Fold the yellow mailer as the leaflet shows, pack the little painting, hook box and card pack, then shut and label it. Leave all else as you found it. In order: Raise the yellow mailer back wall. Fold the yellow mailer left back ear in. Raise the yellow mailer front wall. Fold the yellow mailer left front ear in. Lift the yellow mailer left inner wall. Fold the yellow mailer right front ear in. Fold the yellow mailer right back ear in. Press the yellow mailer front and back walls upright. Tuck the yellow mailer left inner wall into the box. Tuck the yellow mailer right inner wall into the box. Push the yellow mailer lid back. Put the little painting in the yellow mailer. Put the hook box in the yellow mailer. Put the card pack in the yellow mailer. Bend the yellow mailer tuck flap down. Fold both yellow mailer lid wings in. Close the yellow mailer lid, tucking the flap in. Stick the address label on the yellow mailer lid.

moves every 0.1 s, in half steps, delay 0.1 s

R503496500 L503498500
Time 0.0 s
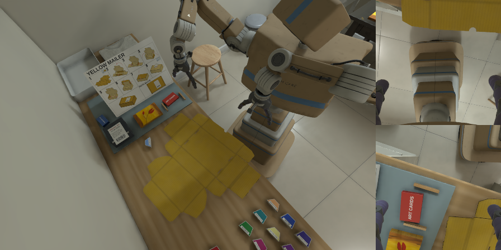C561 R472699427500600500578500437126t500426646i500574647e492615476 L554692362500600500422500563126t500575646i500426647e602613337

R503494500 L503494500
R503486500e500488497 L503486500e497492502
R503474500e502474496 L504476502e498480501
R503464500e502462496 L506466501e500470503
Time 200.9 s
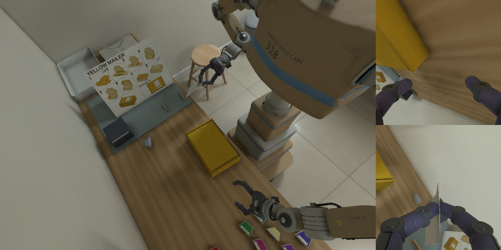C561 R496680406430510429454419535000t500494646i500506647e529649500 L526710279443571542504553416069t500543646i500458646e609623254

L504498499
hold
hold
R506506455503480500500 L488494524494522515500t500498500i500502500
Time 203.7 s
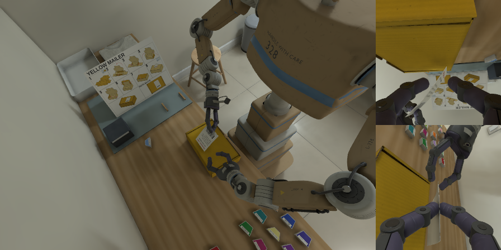C561 R505694346495540408446422469000t500494646i500506647e500653465 L505704318459557571413498451024t500520646i500480647e581625266

R506546508507502487500 L481504540
R515540509507500489500e501504492 L482506542
R516536511507500489500 L482508542
R513532507505500491500 L484510538498500501500
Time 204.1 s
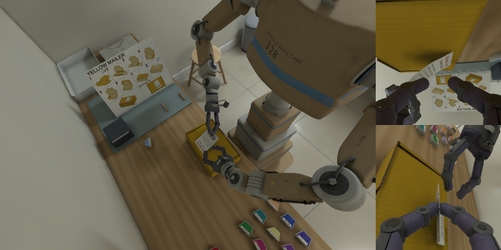C561 R506705348498545411438429465000t500494646i500506647e501654464 L500706328459557571413499451024t500520646i500480647e575629272

R513532507505500491500 L488516537
R509526505504500492500 L493522536
R508524504505500494500 L497526535
R507518502504500495500 L501528527
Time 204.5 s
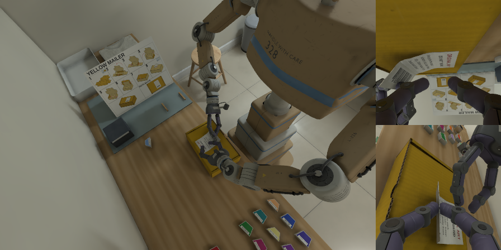C561 R508711349501548412434434463000t500494646i500506647e503656463 L498710335459557571413498451024t500520646i500480647e572632276

R504508502 L501526512
L502522503
L503522500
L503518500
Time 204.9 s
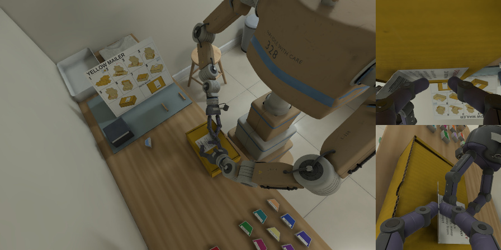C561 R509713350502549413433436462000t500494646i500506647e503656463 L497716337459557571413498451024t500520646i500480647e571637281

hold
Lt500502501
hold
hold
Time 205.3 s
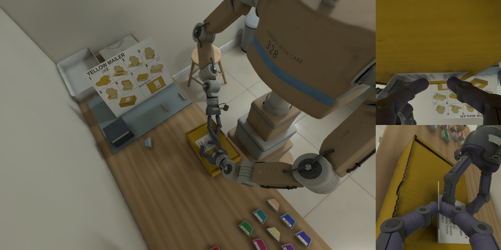C561 R508713350502549413433436462000t500494646i500506647e503656462 L497716337458556571413497451023t500519645i500480646e571638282

R502494499t500504498i500495498 Lt500503501
Rt500501500i500499500
R502492499t500498500i500502500 Lt500503502
Rt500496500i500504500 Lt500504502
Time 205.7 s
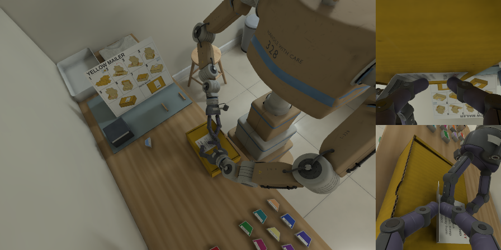C561 R508713350502549413433436462000t500493646i500507647e503656462 L497716337458556571413497451023t500519645i500480646e571638282

R503492498t500490500i500510500
R503492498t500483500i500515500
R503490498t500482499i500512500 Lt500505502
R504490499t500485499 Li500501501
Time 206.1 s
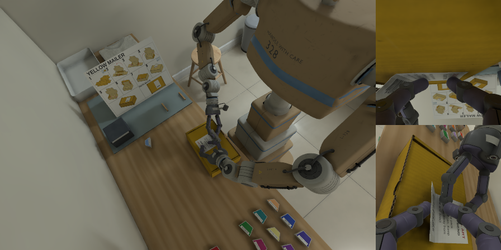C561 R508713349501549413433436462019t500481646i500517647e503656462 L497716337458556571413497451023t500519645i500480646e571638282

R514492505t500491499
R524492512 Lt500506502
R529492515t500498500
R528494513t500499500 Lt500507502
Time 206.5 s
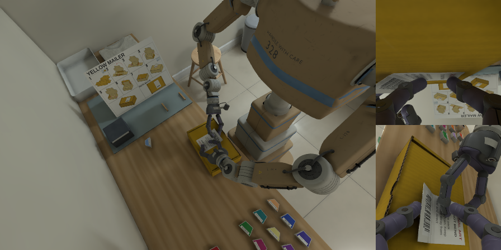C561 R509712350501549413434435463033t500472645i500522647e503656463 L498716338459556572413498451026t500519646i500477648e571638281

R523494510t500501500 Li500506499
R518494506 Li500508498
Rt500501501 Li500509498
Rt500501501 Li500510498
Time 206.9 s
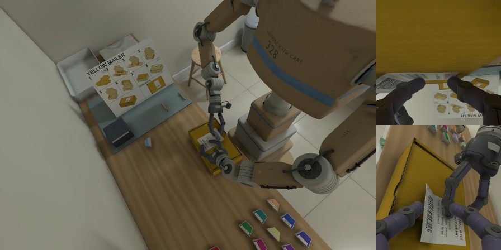C561 R511712351501549413434435463031t500474645i500522647e504657465 L498716338459556572413498451027t500520646i500476648e571638282

Rt500501501 Lt500507502i500508498
R496496498t500503500
R491496495 L504510495t500508502
R491496495 L505502496499502496500i500497501
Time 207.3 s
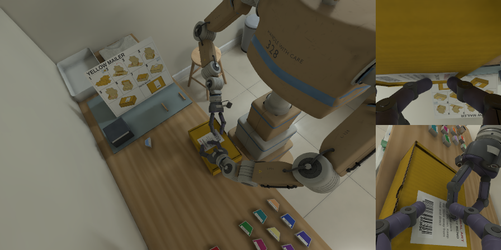C561 R512711351502549413433436462029t500476646i500522647e504656465 L497716338458556571413497451018t500519646i500485645e571638282

R494494495t500501500 L508490497499506496500i500495501
L518482496498504497500e496476485
L530476502t500501500
L537482509t500495499
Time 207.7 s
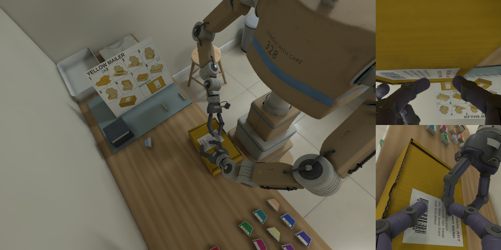C561 R510711350502549413433436462028t500477646i500522647e503656464 L499714337461558572412498453029t500527648i500481646e571635280

L538490513t500494498
L539492515
R500498500 L537494515
L523496510t500499500
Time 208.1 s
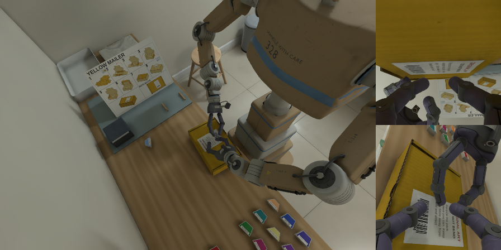C561 R510710350502549413433436462028t500477646i500522647e503656464 L507712340461558572412498453025t500521646i500480646e574633275

hold
L503496500
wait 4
R504496502 L503498500
hold
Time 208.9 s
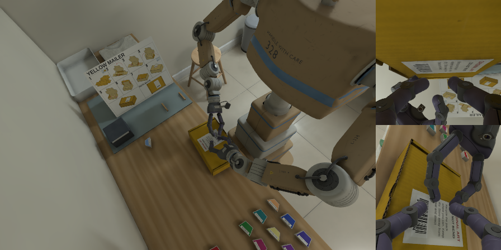C561 R510710350502549413433436462028t500477646i500522647e503656464 L509712341461558572411498454024t500521646i500480646e576632273

R503498500
hold
hold
R506482523 L506504505
R506468546 L509514508
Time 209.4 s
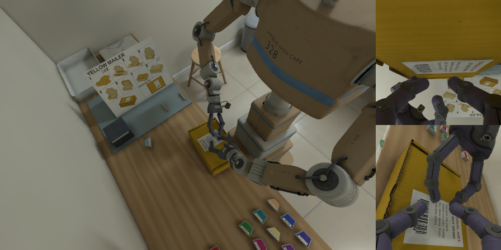C561 R511710350502549413433436462028t500477646i500522647e503656464 L509712341461558572411498454024t500521646i500480646e576632273

R497464558e488462553 L508522507
R487468558 L502522503
R481470558 L499500506
R481470558 L495478514
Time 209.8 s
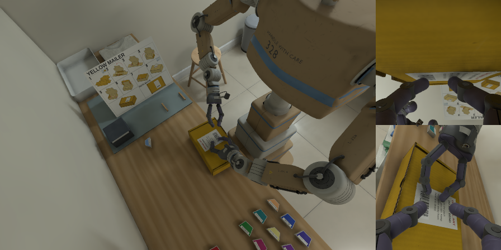C561 R509703363501549413433436462028t500477646i500522647e501647478 L510716342461557572411498454023t500519646i500480646e576635275

R482470555 L481480538
R484472551 L471496553
R489482534 L481514540
L493518513
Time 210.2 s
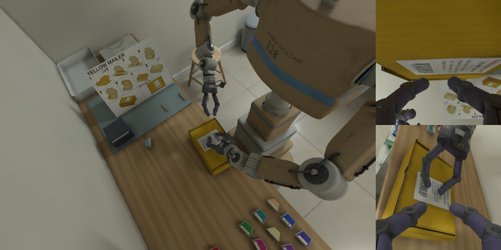C561 R505697374502549413433436462028t500477646i500522647e502639487 L505715350461557572411498454024t500520646i500480646e571637281

L498498497
L491478489
L467478477
L451494470
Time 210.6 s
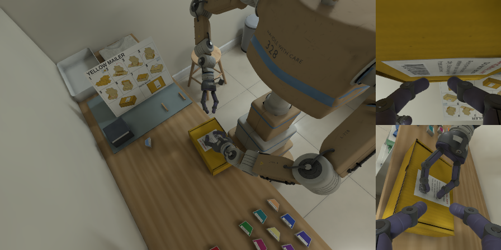C561 R505697375502549413433436462028t500477646i500522647e502639487 L503714349461558572412498453023t500520646i500480646e570636282

L466512479
L491518492
L505498494
L511478484
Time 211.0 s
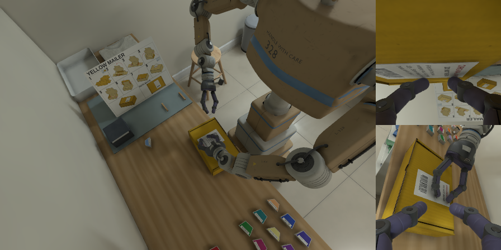C561 R504697375502549413433436462028t500477646i500522647e502639487 L496716346461557572411498454023t500520646i500480646e568638286

L522480463
L532496447
L526512462
L513520485
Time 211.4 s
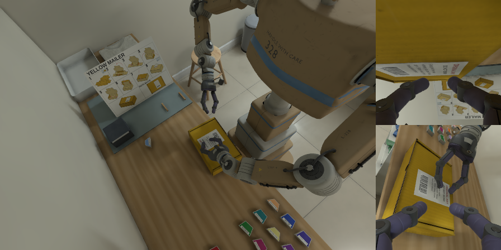C561 R505697375502549413433436462028t500477646i500522647e502639487 L500714339461558572412498453024t500520646i500480646e571635279

L504508499
L506484498
L518450478e510456461
L537422456e529432437
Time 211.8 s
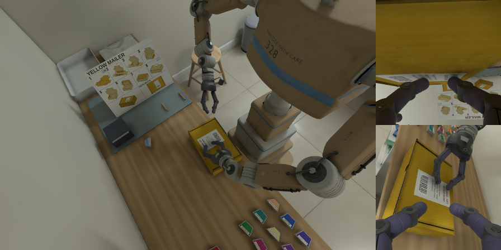C561 R505697375502549413433436462028t500477646i500522647e502639487 L501715337461558572412498453024t500520646i500480646e573635278

R504496499 L556420439e551430429
L566424431e562436434
L569430429e567440443
L565438434
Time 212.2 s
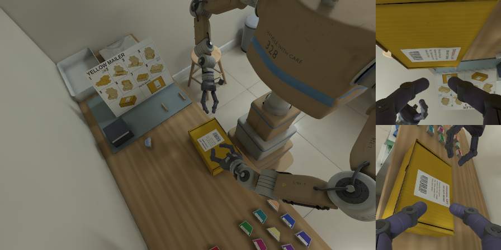C561 R505697375502549413433436462028t500477646i500522647e502639487 L511699325460558571412498453024t500520646i500480646e583621263

L542456457
hold
hold
hold
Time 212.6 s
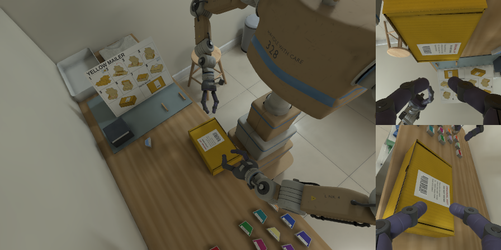C561 R505697375502549413433436462028t500477646i500522647e502639487 L520691316461558572412498453024t500520646i500480647e593613257

hold
hold
hold
hold
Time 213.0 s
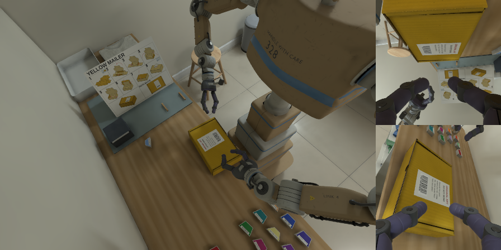C561 R505697375502549413433436462028t500477646i500522647e502639487 L520691316461558572411498453024t500520646i500480647e593613257

hold
hold
hold
hold
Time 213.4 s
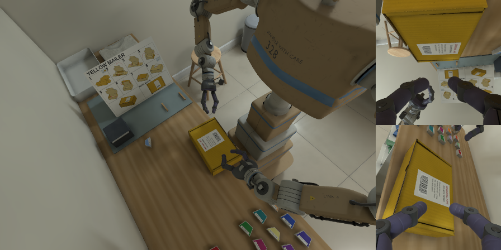C561 R505697375502549413433436462028t500477646i500522647e502639487 L520691316461558572411498454024t500520646i500480647e593613257

hold
hold
hold
hold
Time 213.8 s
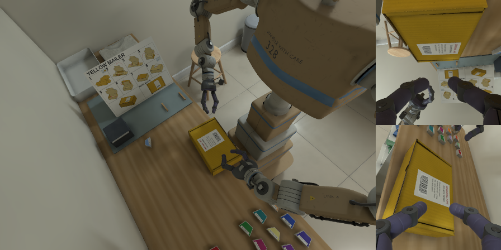C561 R505697375502549413433436462028t500477646i500522647e502639487 L520691316461558572411498454024t500520646i500480647e593613257

done
